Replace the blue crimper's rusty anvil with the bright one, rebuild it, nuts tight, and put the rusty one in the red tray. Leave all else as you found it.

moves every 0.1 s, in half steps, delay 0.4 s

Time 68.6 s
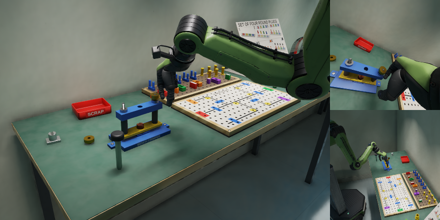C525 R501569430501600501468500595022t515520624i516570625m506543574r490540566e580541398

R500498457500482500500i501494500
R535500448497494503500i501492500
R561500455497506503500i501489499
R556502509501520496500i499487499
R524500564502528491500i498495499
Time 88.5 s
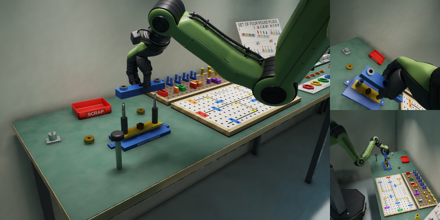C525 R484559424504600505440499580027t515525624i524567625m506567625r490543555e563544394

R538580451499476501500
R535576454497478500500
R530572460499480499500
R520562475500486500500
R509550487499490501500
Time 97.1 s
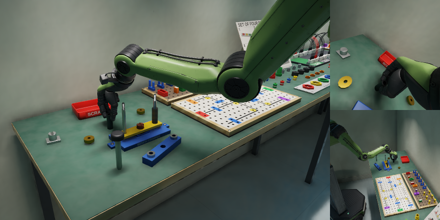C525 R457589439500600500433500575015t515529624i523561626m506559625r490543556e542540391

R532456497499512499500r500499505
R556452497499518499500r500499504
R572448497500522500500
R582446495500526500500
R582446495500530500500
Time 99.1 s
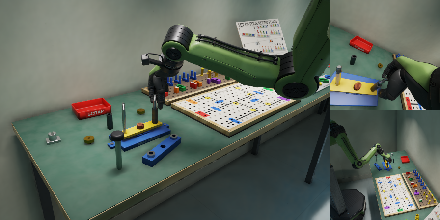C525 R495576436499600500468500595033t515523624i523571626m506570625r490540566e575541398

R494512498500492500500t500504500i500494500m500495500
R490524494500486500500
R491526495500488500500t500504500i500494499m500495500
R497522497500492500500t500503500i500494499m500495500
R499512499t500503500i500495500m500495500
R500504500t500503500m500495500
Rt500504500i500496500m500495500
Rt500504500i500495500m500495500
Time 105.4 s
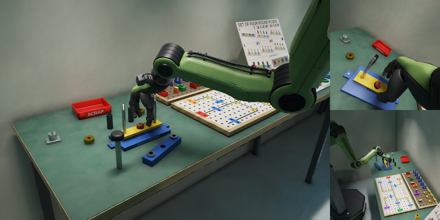C525 R484587429499600500442500582051t515514624i524580625m507579625r490541566e571546389

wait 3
R493510496500496500500t500505500i500495500m500496500
R487522491500492500500
R491524492500492500500t500505500i500495500m500496500
R497520497500494500500t500504500i500495500m500496500
R501512499t500504500i500495500m500496500
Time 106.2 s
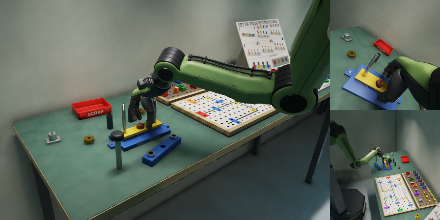C525 R484589428499600500441500581051t515514624i524580625m507579625r490541566e571546389

Ri500495500m500496500
Rt500504500i500495500m500496500
Rt500504500i499500500m500496500
Rt500501500i500501500m500501500
Rt501512497i499493498m499495498r500500499
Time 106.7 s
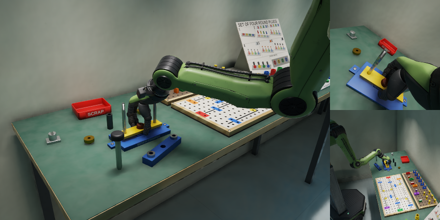C525 R483593427499600499437500578036t515521624i524572625m507573625r490541566e570547387

R500500500t502525493i499486497m499489496r500500497
Rt503534488i498481495m499483494
Rr500500497
Rt503534487i498481494m500484494r500500497
R499494499500500500500
R499490499r500500497
R499488499r500501497
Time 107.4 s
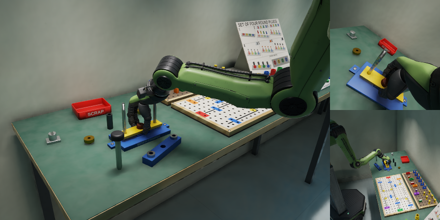C525 R483593427499600499437500578030t515524624i524570625m506570624r490541563e570547387

R499486499
R499486499
R499486499501500501500t504534487r500501498
R499486499
R500486497
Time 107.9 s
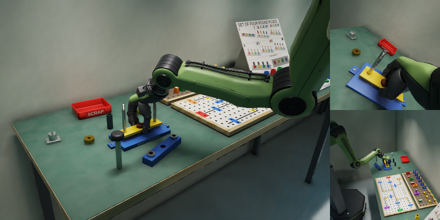C525 R482592427500600500437500578030t515525624i524569625m507570625r490541559e570547387

R500486497501500499500
R499486499
R499486499
R499488499
R499488499
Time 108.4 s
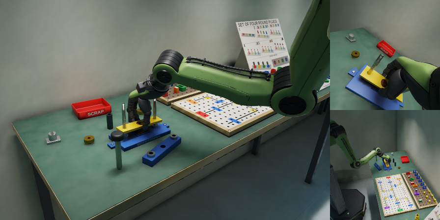C525 R482589427499600500437499578030t515525624i524569625m507570625r490542556e570547388

R499486499503498500500
R499484499
R500486497
R499486499
R499486499
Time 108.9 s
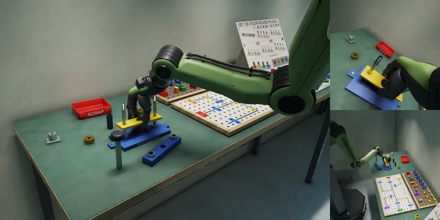C525 R482587427500600501438499578030t515525624i524569625m507570625r490542556e570547388

R500484497
R499484499
R499486499501500499500
R499486499
R499484499
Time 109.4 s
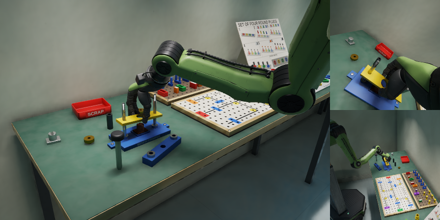C525 R482584427500600502437498578030t515524624i524569625m507570625r490542556e570546389

R500484497501500501500
R500486497
R499486499
R499486499501500499500
R499486499
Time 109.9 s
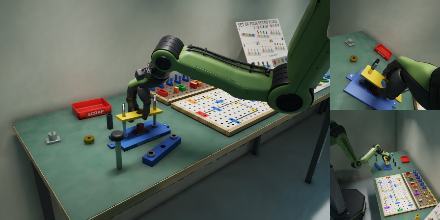C525 R482581427501600503437498578030t515524624i524569625m507570625r490542556e569546390

R499486499
R499486499
R499486499
R500484497
R500484497503498500500t505534487r500501499
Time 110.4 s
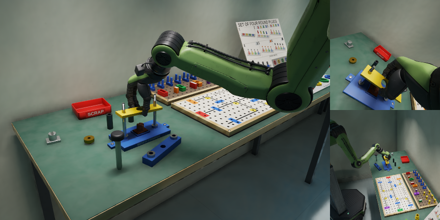C525 R482578427500600503437498578030t515524624i524569625m507570625r490542556e569546390

R499486499
R499486499
R499486499
R499486499
R500484497
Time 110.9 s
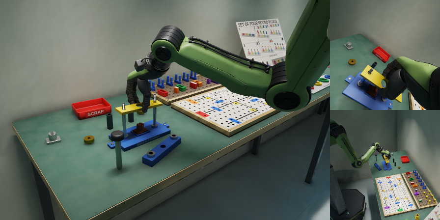C525 R482575427500600504437497578030t515524624i524569625m507570625r490543556e568545391

R500484497500502500500
R499482499
R499480499500502500500
R500480500501502499500
R500478500501502499500
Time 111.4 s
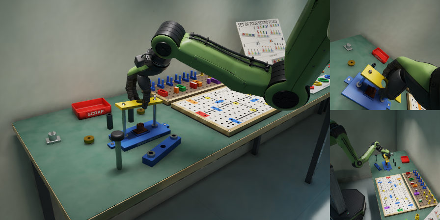C525 R483572427501600505437496578030t515524624i524569625m507570625r490543555e568545392

R501476499
R501484499
R501492499
hold
R499498499
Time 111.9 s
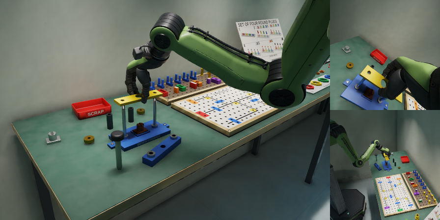C525 R482567427501600506439496579030t516524624i524569625m507569625r490543555e566544393

hold
hold
hold
R503486497500502500500
R507478493
R513488482500500500500
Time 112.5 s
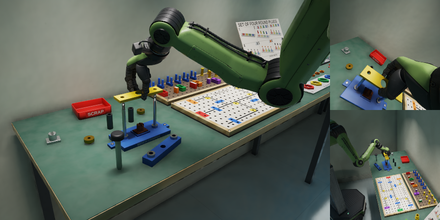C525 R482565427501600506439496579030t516524624i524569625m507569625r490543555e565544393

R522506472499496499500
R532526461500490497500
R538544454500484497500
R542562446498478496500
R543572445498476496500
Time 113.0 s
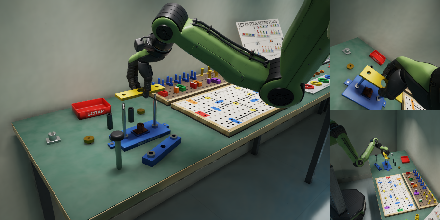C525 R484563424501600505439496579030t516524624i524569625m507569625r490543555e566544393

R541572448499476499500
R535566454499478499500
R523558467499482499500
R510546482500488500500
R504530493500494500500
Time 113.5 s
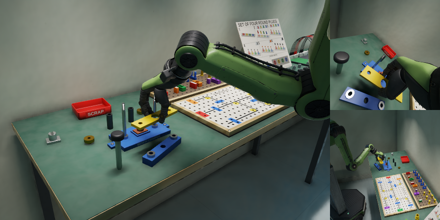C525 R495578412504600505426499567030t516524624i524569625m507569625r490543555e582547384

R500518497
hold
R500500497500500500500
hold
hold
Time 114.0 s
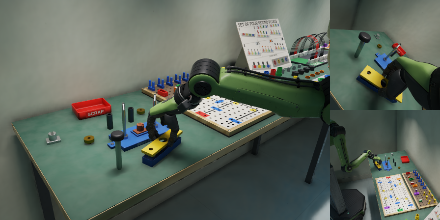C525 R500591406504600505418500557030t516524624i524569625m507569625r490543555e591548377

R500500500t503527491i498486496m499488496
Rt501509498i499495499m499496499
R500500500t500499500i500501500m500501500
Rt500498500i500502500m500502500
Rt500497500i500503500m501503500
R500498500t500497500i500504500m500504500
R500488500500502500500t500494500i500506500m500506500r500498504
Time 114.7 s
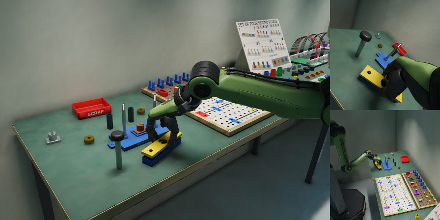C525 R500592406503600505418500557031t516524624i524569625m507570625r490543555e591548376

R499474501500504500500t499496500i500503500m499503500r500497506
R494468510500508500500t499498500i499501500r500498508
R486468519499514501500
R474470536497520503500t500501500r500500505
R464470553497526503500
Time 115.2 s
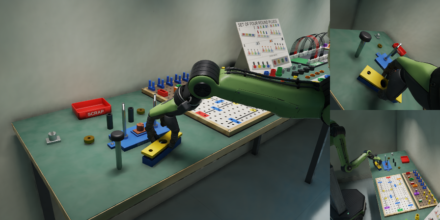C525 R500591406503600505418500558041t516519624i524574625m507575625r490543556e591548377

R457472564496530502500
R456472565497530503500
R464480556497524503500
R473494546497518503500
R481512534
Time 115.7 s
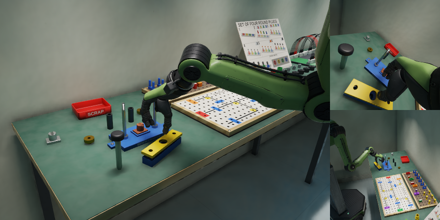C525 R494582413502600503428500570043t515517624i524576625m507576625r490541565e583547383

R487526523
R494532510
R499528504501496501500
hold
R501504499
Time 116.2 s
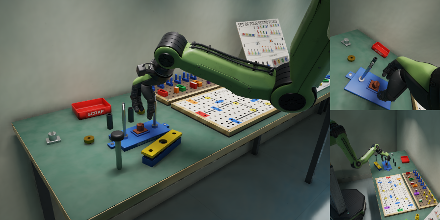C525 R485580427500600500443500582043t515518624i524576625m507576625r490541566e570546390

R500500500500500500500
hold
hold
hold
hold
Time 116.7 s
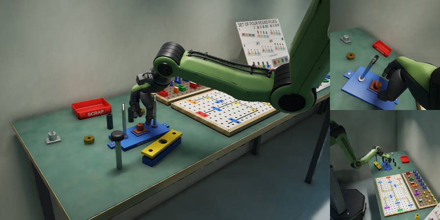C525 R484585428500600500442500581043t515518624i524576625m507576625r490541566e570546390

R494512495500496500500t500505500i500495500m500496500
R487524491500492500500
R491526492500492500500t500505500i500495500m500496500
R497522497500494500500t500504500i500495500m500496500
R501514499t500504500i500495500m500496500
Rt500504500i500495500m500496500
Rt500505500i500495500m500496500
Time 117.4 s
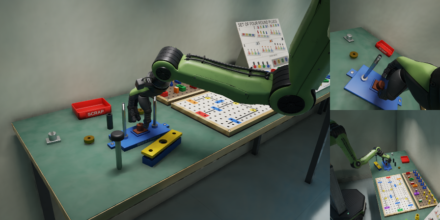C525 R482589427500600500439500579036t515521624i523571625m507573625r490541566e569547388

Rt500505500i500495500m500496500
Rt500505500i500495500m500496500
R500500500t500505500i500495500m500496500
Rt499500500i500499500m500496501
Rm500496500
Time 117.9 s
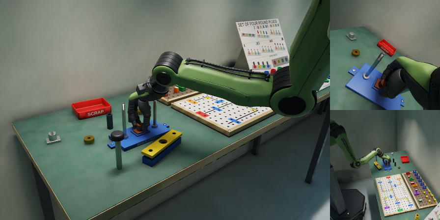C525 R483591427500600500437500578023t515527625i524564625m506567625r490541566e570547387

Ri500500499m500495500
R500498500t500504499i500497499m500499499
R500486500500502500500t501510498i499495499m500498499r500500499
R497474503500504500500t501515496i499493498m499496498r500500497
R486466509500506500500i499493498m499495498
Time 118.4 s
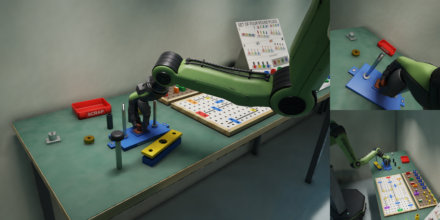C525 R483591427500600500437500578018t515529625i524562626m506561626r490541566e570547387

R477464517500506500500t501510497r500500497
R461462532500508500500t502511497i498492498m500495498r500500497
R448460547500508500500t502513497
R437454556500508500500t502514496i498491497m500495498r500500497
R433452558500506500500r500501497
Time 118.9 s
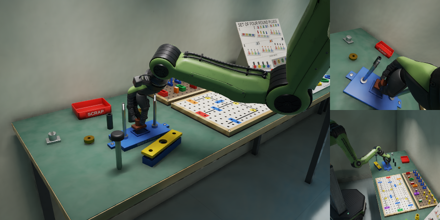C525 R481586428500600500440500580014t514532624i524561626m506560625r490541563e568547389

R433452558500504500500
R434452559r500501497
R434450559
R434450559501498501500
R434452559501496501500r500501499
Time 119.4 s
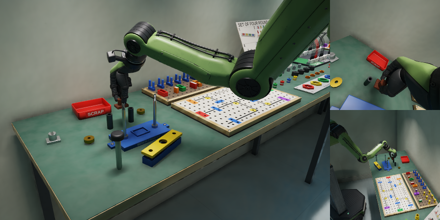C525 R465574442500600500446501584014t515532624i524561626m506560625r490541559e549541395

R436452558501494501500
R441456552501492501500
R449462546501490501500
R462472533501492501500
R477480520500494500500
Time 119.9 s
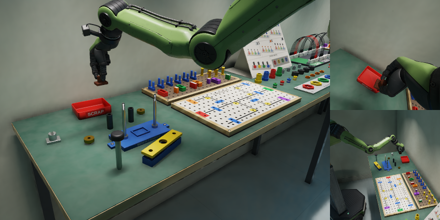C525 R447562458500600500444501583014t515532624i524561626m506560625r490542556e527525402

R489490509
hold
R501500499501500501500
hold
hold
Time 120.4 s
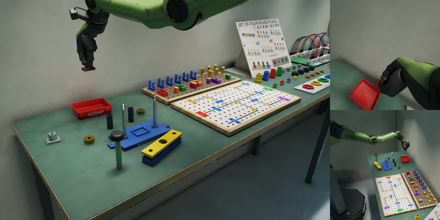C525 R436554467500600499439501579014t515532624i524561626m506560625r490543556e512505406

R500500500
R500506500e499506501
R500518500e499518501
R500534500i498490496e500532500
R500546500e499538499
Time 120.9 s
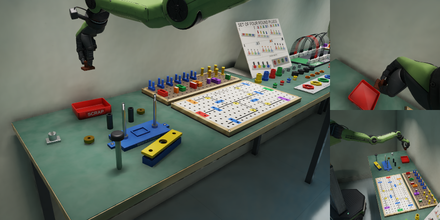C525 R436554467500600500439500579014t515532624i524561626m506560625r490543556e512505406

R500546500e499538499
R499540499e499536499
R499536499e500538500
R500538500e500540500
R500538500e500540500
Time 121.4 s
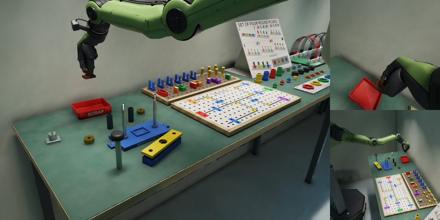C525 R436563468500600500439500579014t515532624i524561625m506560625r490543556e512511406

R500538500e500540500
R500540500e500540500
R501538499e500540500
R500534500e500538500
R500530500e500538500
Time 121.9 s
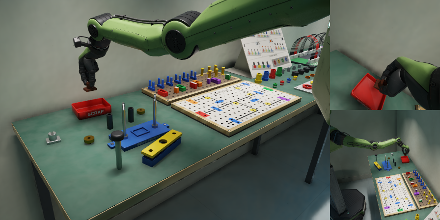C525 R436574468500600500439500579014t515531624i524561625m506560625r490543556e512521406

R500520500e500534500
hold
hold
hold
hold
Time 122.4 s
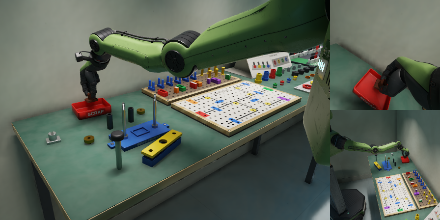C525 R436583468500600500439500579014t515531624i524561625m506560625r490543556e512532406

hold
R497512497500498500500
R496524496500496500500
R497536497500496500500
R499540499500496500500
R500532500
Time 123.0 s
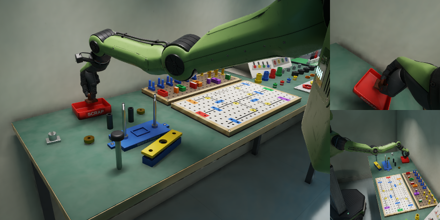C525 R436584468500600500439500579014t515531624i524561625m506560625r490543556e512534406

R500516500
R500506500
Ri498490497m500496499
hold
hold
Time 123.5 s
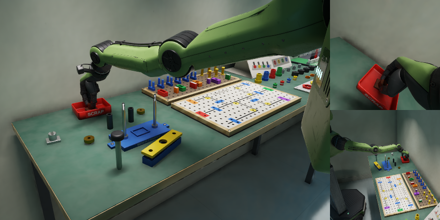C525 R435592467500600500436500577014t515531624i524561625m506560625r490543556e510532406

R501504499t501507498i499495498m500498499
Rt500501500i500500499m500500499
R500506500t500499500i500502500m500502500
Rt500497500i500503500m500503500
R500502500t500496500i500503500m500504500
Rt500495500i500504500m500506500r500499502
